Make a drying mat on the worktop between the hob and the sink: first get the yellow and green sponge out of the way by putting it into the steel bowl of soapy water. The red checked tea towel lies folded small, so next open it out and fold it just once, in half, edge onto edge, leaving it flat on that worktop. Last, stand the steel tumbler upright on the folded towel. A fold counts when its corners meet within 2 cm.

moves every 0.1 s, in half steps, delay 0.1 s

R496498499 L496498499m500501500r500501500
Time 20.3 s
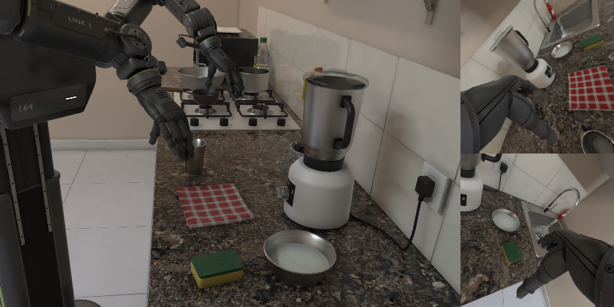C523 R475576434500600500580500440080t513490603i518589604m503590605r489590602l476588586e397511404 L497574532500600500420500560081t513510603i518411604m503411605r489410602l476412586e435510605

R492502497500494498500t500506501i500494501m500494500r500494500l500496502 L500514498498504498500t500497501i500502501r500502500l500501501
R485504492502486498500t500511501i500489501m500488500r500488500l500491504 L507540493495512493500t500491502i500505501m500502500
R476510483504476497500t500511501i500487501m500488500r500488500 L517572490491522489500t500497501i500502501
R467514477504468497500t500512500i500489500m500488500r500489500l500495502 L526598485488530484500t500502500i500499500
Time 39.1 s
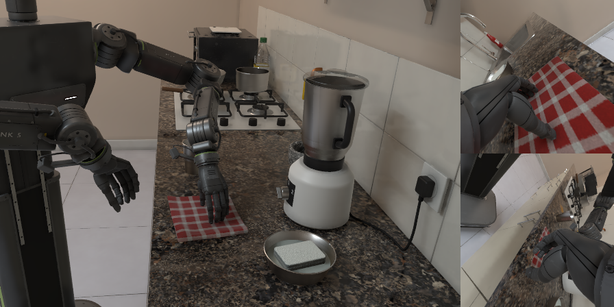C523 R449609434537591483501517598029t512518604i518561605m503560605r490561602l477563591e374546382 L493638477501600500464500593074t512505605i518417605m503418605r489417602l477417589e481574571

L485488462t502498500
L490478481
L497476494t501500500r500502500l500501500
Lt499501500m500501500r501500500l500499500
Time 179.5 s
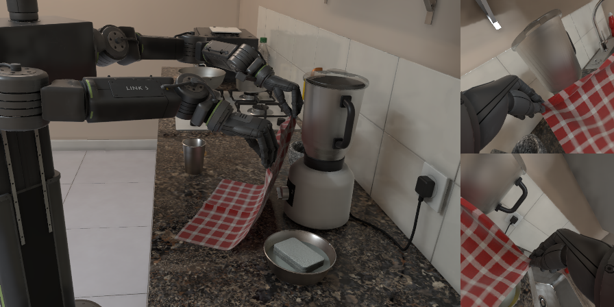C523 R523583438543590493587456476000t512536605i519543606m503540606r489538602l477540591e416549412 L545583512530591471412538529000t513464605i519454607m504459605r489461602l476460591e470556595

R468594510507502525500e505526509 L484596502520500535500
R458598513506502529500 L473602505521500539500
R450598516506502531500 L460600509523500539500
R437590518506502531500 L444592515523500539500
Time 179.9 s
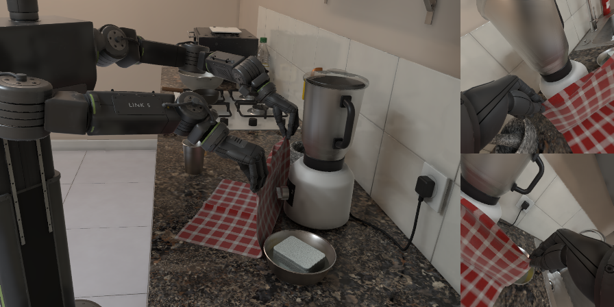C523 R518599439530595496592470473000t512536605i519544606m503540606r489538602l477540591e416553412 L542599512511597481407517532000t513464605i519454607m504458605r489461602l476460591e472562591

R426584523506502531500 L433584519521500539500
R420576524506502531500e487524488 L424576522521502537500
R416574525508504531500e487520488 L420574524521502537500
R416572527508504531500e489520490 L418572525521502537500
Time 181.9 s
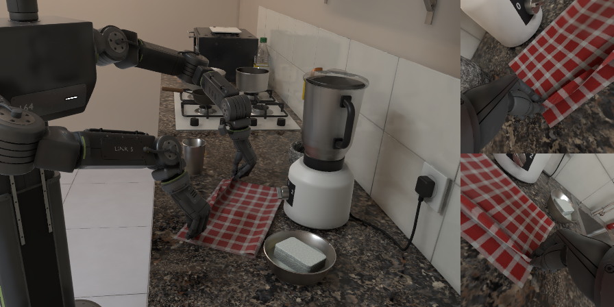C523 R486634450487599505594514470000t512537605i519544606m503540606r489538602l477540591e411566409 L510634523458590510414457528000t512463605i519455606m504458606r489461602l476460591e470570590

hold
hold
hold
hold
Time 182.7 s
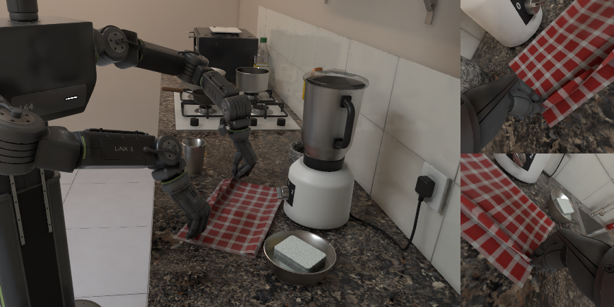C523 R486634450487599505594514470000t512537605i519544606m503540606r489538602l477540591e411566409 L510634523458590510414458528000t512463605i519455606m504458606r489461602l476460591e470570590

R479498507
hold
hold
hold
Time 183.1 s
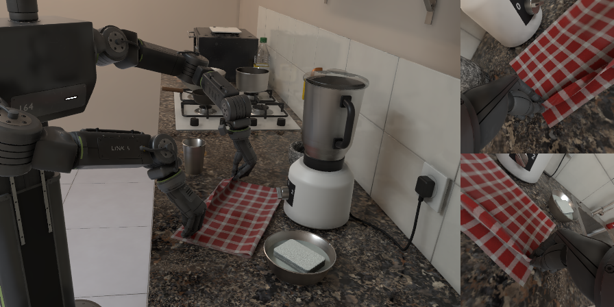C523 R483634451487599505594514470000t512537605i519544606m503540606r489538602l477540591e410566408 L510634523458590510414458528000t512463605i519455606m504458606r489461602l476460591e470570590

hold
hold
hold
hold
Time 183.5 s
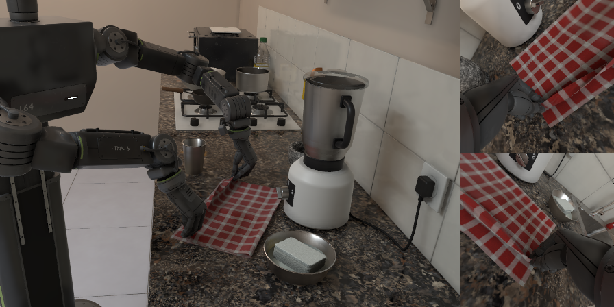C523 R483634451487599505594514470000t512537605i519544606m503540606r489538602l477540591e410566408 L510634523458590510414458528000t512463605i519455606m504458606r489461602l476460591e470570590

hold
hold
hold
hold
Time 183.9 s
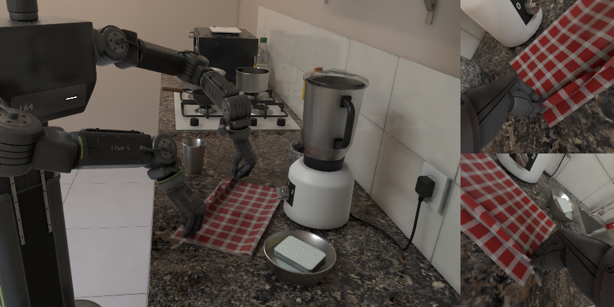C523 R483634451487599505594514470000t512537605i519544606m503540606r489538602l477540591e410566408 L510634523458590510414458528000t512463605i519455606m504458606r489461602l476460591e470570590

hold
hold
hold
hold
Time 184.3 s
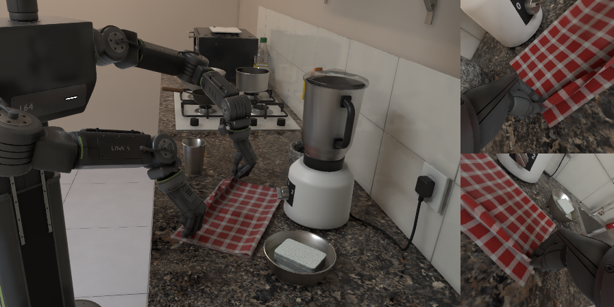C523 R483634451487599505594514470000t512537605i519544606m503540606r489538602l477540591e410566408 L510634523458590510414458528000t512463605i519455606m504458606r489461602l476460591e470570590

hold
hold
hold
hold
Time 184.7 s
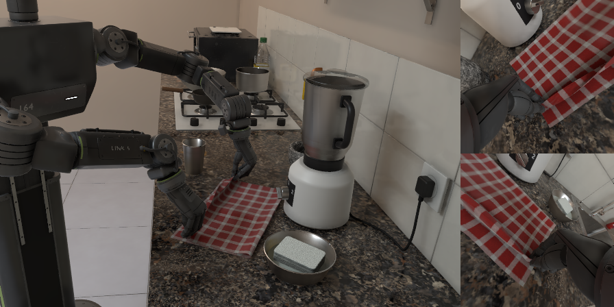C523 R483634451487599505594514470000t512537605i519544606m503540606r489538602l477540591e410566408 L510634523458590510414458528000t512463605i519455606m504458606r489461602l476460591e470570590

hold
hold
hold
hold
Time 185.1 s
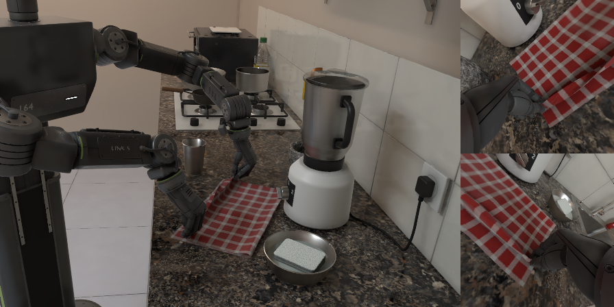C523 R483634451487599505594514470000t512537605i519544606m503540606r489538602l477540591e410566408 L510634523458590510414458528000t512463605i519455606m504458606r489461602l476460591e470570590

hold
Rt505530483i497481491m501492495r500502500l499502501 Lt505469483i497520490m500508495r500498500l500498501
Rt502511494i499495497m500503498r500506500l498509502 Lt502489494i498506497m500497498r500493500l498492501
Rt501490499i499510499m500515499r500515500l499517501 Lt501511500i499491499m500489500r499486501l499484501
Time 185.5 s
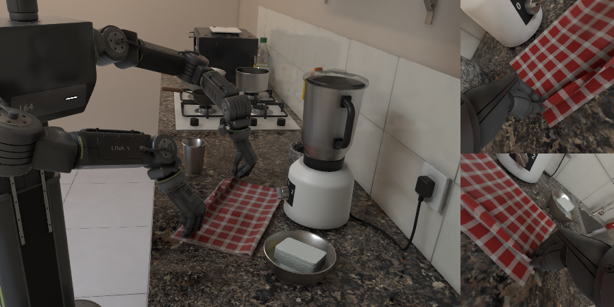C523 R483634451487599505594514470000t512537605i519544606m504541606r489539602l476541592e410566408 L510634523458590510414458528000t512463605i519454607m502457605r489460602l476459592e470570590

Rt500483500i499514500m499517500r500518500l501517500 Lt500518500i499487500m501488500r500486500l500484500
Rt502480500i499515499m500516500 Lt501520500i500487499m501486500r501491500
Rt500489501i499508500m500507500l501505499 Lt500511499i500493499m500492500r501492500l501494499
Rt500497500i500502500m500502500 Lt500503499i500499499m500497500l501497499
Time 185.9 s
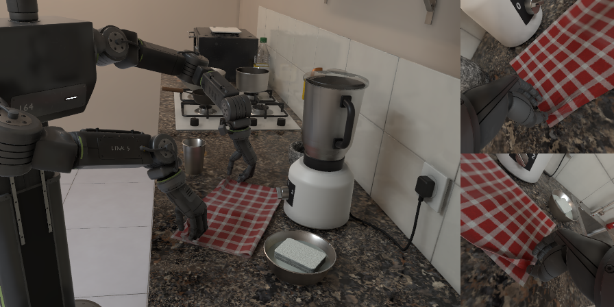C523 R483634451487599505594514470025t513521604i518559605m503559605r489557602l476559592e410566408 L510634523458590510414458528025t513480604i518441606m504442605r489446602l476442592e470570590

Ri500499500m500499500 Lt500499500
Rl500501500 Ll501499500
hold
hold
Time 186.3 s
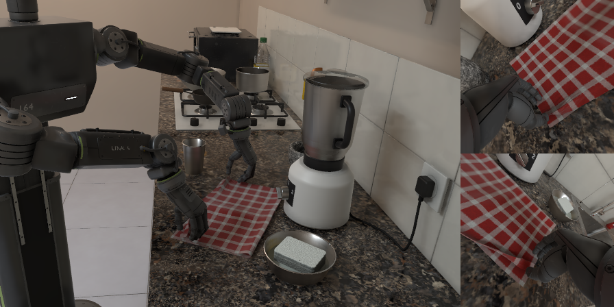C523 R483634451487599505594514470026t513520604i518559605m503559605r489558602l477560592e410566408 L510634523458590510414458528026t513480604i518442605m503441605r490441603l477440592e470570590

hold
hold
hold
hold
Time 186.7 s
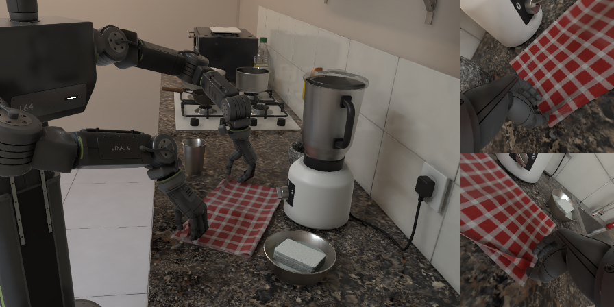C523 R483634451487599505594514470026t513520604i518559605m503559605r489558602l477561592e410566408 L510634523458590510414458528026t513480604i518442605m503441605r490441603l477439592e470570590

hold
hold
hold
hold
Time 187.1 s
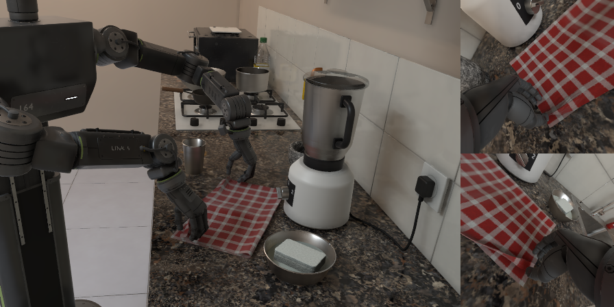C523 R483634451487599505594514470026t513520604i518559605m503559605r489558602l477561592e410566408 L510634523458590510414458528026t513480604i518442605m503441605r490441603l477439592e470570590

hold
hold
hold
hold
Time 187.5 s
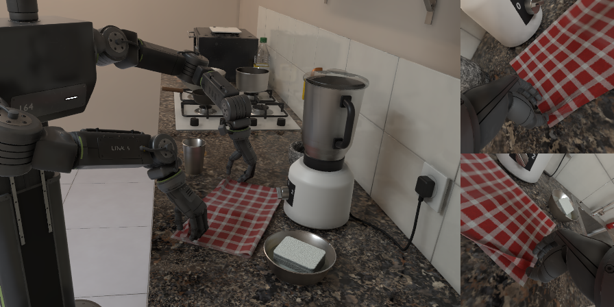C523 R483634451487599505594514470026t513520604i518559605m503559605r489558602l477561592e410566408 L510634523458590510414458528026t513480604i518442605m503441605r490441603l477439592e470570590

hold
hold
hold
hold
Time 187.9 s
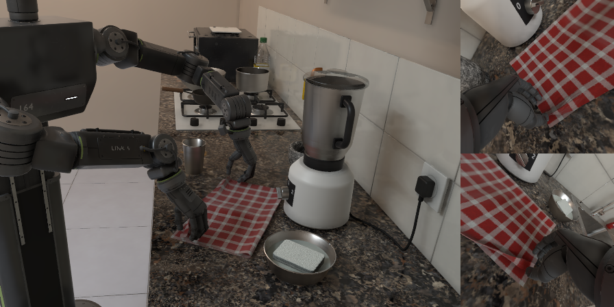C523 R483634451487599505594514470026t513520604i518559605m503559605r489558602l477561592e410566408 L510634523458590510414458528026t513480604i518442605m503441605r490441603l477439592e470570590

hold
hold
hold
hold
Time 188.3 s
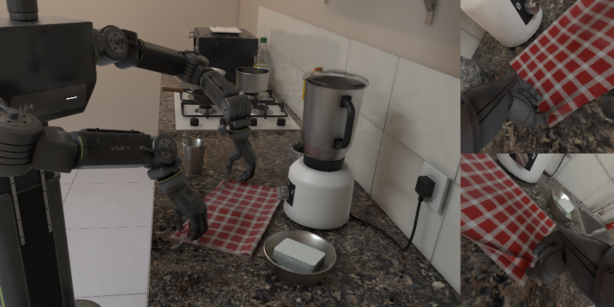C523 R483634451487599505594514470026t513520604i518559605m503559605r489558602l477561592e410566408 L510634523458590510414458528026t513480604i518442605m503441605r490441603l477439592e470570590

hold
hold
hold
hold
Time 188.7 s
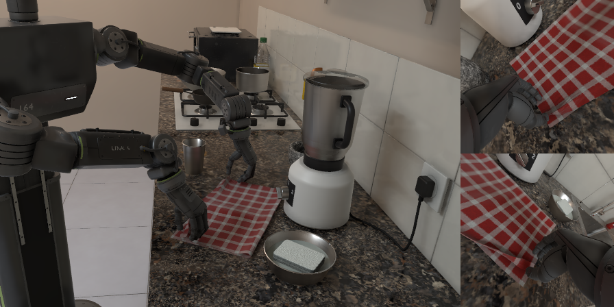C523 R483634451487599505594514470026t513520604i518559605m503559605r489558602l477561592e410566408 L510634523458590510414458528026t513480604i518442605m503441605r490441603l477439592e470570590

hold
hold
hold
hold
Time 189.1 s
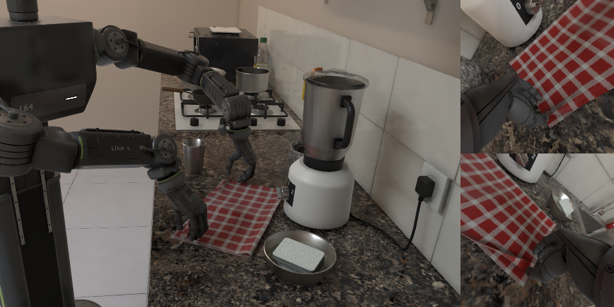C523 R483634451487599505594514470026t513520604i518559605m503559605r489558602l477561592e410566408 L510634523458590510414458528026t513480604i518442605m503441605r490441603l477439592e470570590

hold
hold
hold
hold
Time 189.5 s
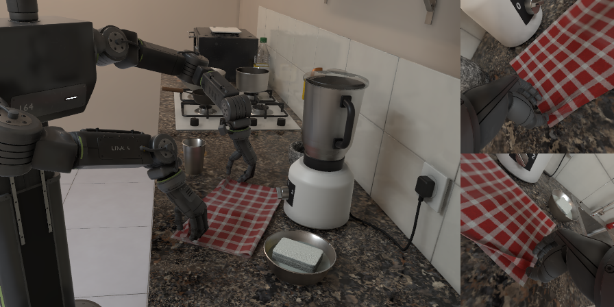C523 R483634451487599505594514470026t513520604i518559605m503559605r489558602l477561592e410566408 L510634523458590510414458528026t513480604i518442605m503441605r490441603l477439592e470570590

hold
hold
hold
hold
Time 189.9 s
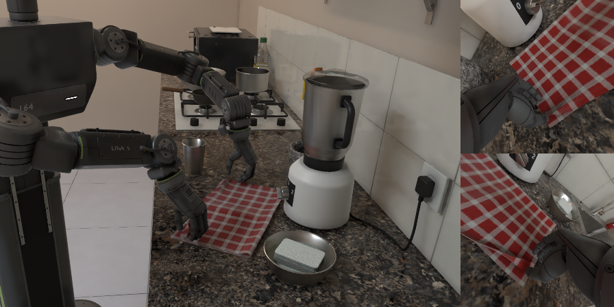C523 R483634451487599505594514470026t513520604i518559605m503559605r489558602l477561592e410566408 L510634523458590510414458528026t513480604i518442605m503441605r490441603l477439592e470570590

hold
hold
hold
hold
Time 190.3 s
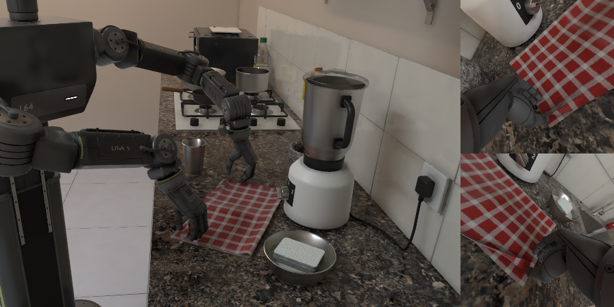C523 R483634451487599505594514470026t513520604i518559605m503559605r489558602l477561592e410566408 L510634523458590510414458528026t513480604i518442605m503441605r490441603l477439592e470570590

hold
hold
hold
hold
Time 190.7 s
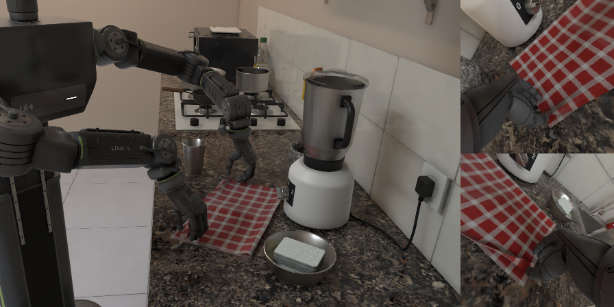C523 R483634451487599505594514470026t513520604i518559605m503559605r489558602l477561592e410566408 L510634523458590510414458528026t513480604i518442605m503441605r490441603l477439592e470570590

hold
hold
hold
hold
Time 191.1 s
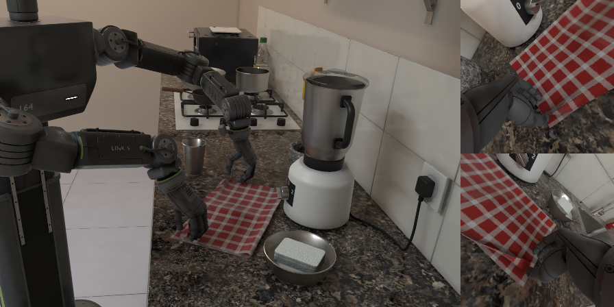C523 R483634451487599505594514470026t513520604i518559605m503559605r489558602l477561592e410566408 L510634523458590510414458528026t513480604i518442605m503441605r490441603l477439592e470570590

hold
hold
hold
hold
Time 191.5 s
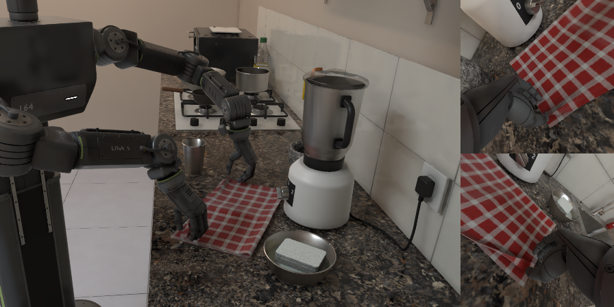C523 R483634451487599505594514470026t513520604i518559605m503559605r489558602l477561592e410566408 L510634523458590510414458528026t513480604i518442605m503441605r490441603l477439592e470570590

hold
hold
hold
hold
